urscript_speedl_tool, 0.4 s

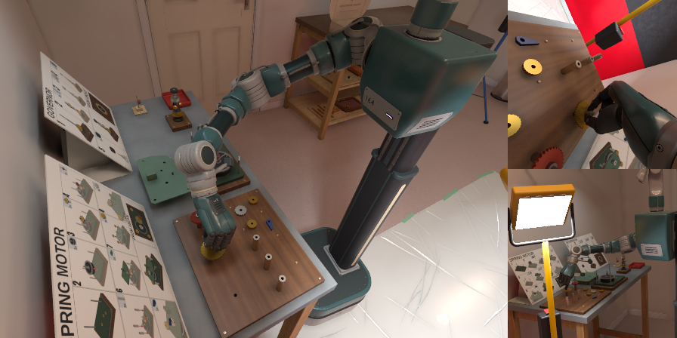R -57 618 363, -22 94 -25, 76 1 -65, 0, tips 15 36 124, 17 57 125, 7 43 71, -9 40 63, -21 39 57. Base. Camera 671, 5 70 72, 100 -7 0

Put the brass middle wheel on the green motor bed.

speedl(in_tool([-0.005, -0.001, -0.014, 0.00, 0.00, 0.00]), a=5)
rq_move(255)
set_thumb([-0.002, 0.003, -0.001])
set_index([-0.001, -0.003, 0.000])
set_middle([0.001, 0.000, -0.010])
set_ring([0.000, 0.000, -0.009])
set_little([-0.001, 0.002, -0.008])
set_base([0.000, 0.000, 0.000])
